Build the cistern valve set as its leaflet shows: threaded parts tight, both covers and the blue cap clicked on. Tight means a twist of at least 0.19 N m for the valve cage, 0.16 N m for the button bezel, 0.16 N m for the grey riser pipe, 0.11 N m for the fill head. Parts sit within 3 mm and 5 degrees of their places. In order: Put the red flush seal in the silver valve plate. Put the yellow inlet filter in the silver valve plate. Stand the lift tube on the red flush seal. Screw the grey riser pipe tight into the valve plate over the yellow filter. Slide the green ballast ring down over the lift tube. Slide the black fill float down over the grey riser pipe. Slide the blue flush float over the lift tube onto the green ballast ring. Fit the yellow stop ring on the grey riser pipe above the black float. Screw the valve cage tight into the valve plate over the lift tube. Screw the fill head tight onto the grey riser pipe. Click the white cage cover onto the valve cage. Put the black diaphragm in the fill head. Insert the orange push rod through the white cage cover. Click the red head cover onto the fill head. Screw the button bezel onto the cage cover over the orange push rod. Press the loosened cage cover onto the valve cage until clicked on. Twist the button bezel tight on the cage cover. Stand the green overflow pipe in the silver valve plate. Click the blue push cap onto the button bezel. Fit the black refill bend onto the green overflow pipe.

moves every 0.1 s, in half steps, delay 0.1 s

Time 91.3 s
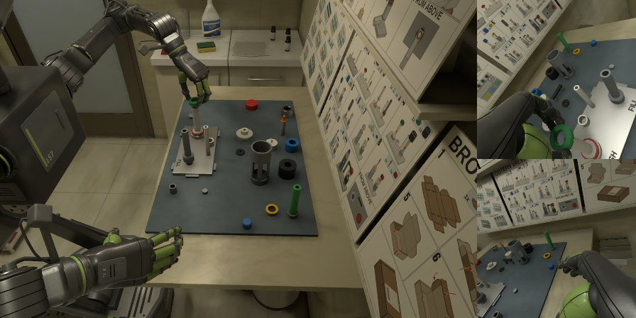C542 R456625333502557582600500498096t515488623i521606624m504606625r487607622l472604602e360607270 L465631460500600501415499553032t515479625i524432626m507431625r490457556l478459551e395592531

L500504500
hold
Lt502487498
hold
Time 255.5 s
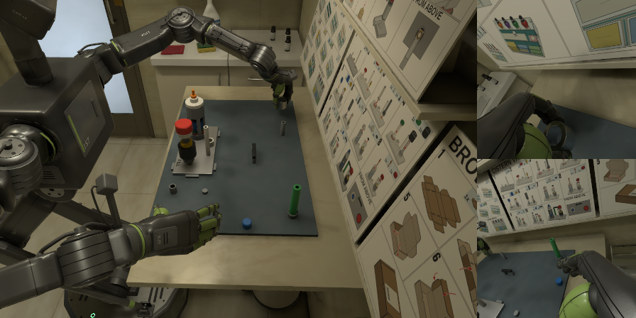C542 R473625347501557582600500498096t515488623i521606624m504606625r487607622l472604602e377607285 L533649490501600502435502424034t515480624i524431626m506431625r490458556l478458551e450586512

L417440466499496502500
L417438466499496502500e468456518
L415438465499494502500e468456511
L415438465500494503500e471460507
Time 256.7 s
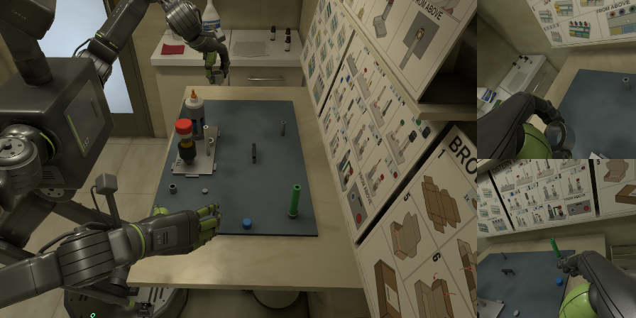C542 R473625347501557582600500498096t515488623i521606624m504606625r487607622l472604602e377607285 L477613466501600502445502417034t515480624i524431626m506431625r490458556l478458551e427556512

L427518472500496503500
L455532482
L482536493499498502500
L496528499
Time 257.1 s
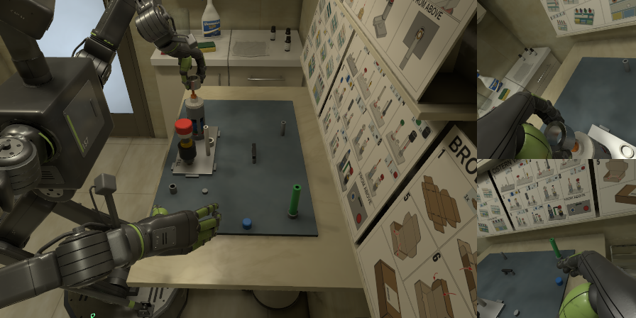C542 R473625347502557582600500498096t515488623i521606624m504606625r487607622l472604602e377607285 L464617461501600502447502415034t515480624i524431626m506431625r490458556l478458551e427554509

hold
hold
hold
L500504500
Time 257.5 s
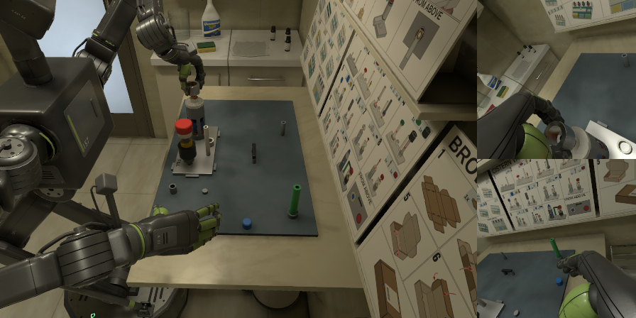C542 R473625347501557582600500498096t515488623i521606624m504606625r487607622l472604602e377607285 L464620461501600502447502415034t515480624i524431626m506431625r490458556l478458551e428554509

L500512497502500501500
L501514498
L500512500502500501500
L499506502
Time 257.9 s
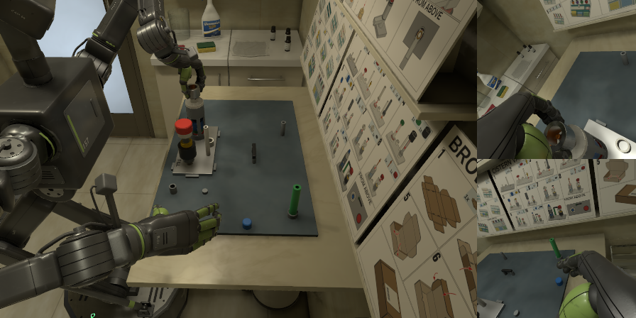C542 R473625347501557582600500498096t515488623i521606624m504606625r487607622l472604602e377607285 L464623460500600503447502415034t515480624i524431626m506431625r490458556l478458551e429555508

hold
hold
L500500503499500502500
L500504503
L499510504
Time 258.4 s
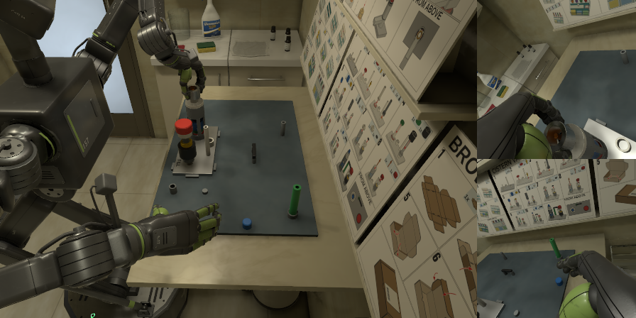C542 R473625347502557582600500498096t515488623i521606624m504606625r487607622l472604602e377607285 L464623460499600503447502415034t515480624i524431626m506431625r490458556l478458551e430555508

L499512504
L497510503
hold
hold
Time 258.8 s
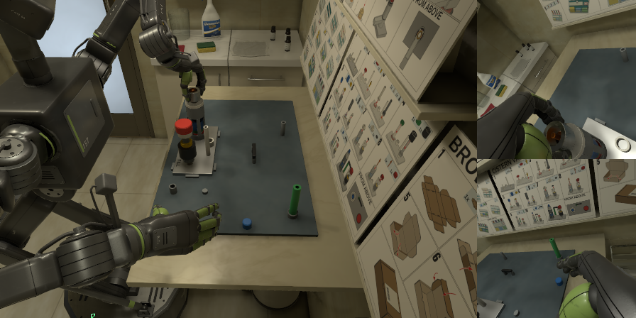C542 R473625347502557582600500498096t515488623i521606624m504606625r487607622l472604602e377607285 L464625460499600503447502415034t515480624i524431626m506431625r490458556l478458551e430556508

L499502502499544502500t500489498i499506498m500504499r500499500
L500502500499588502500t500490498e471530574
L499502502498606499500i499505499
L499502502498608499500t501491499m500503499
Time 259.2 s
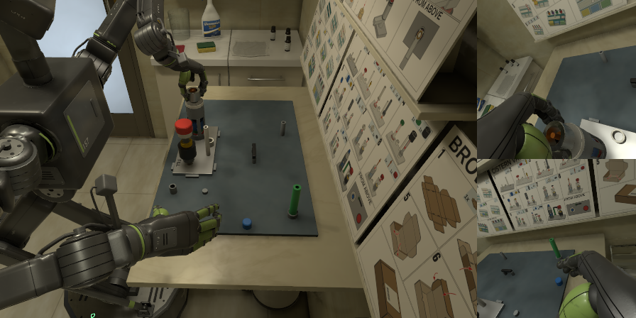C542 R473625347501557582600500498096t515488623i521606624m504606625r487607622l472604602e377608285 L465625460499600503417501444034t515480624i524431625m506431625r490457556l478458551e425562521

L500502500500608500500e455578597
L498502499500606500500t500492499
L497502500500604500500
L499502502498600499500l501500501
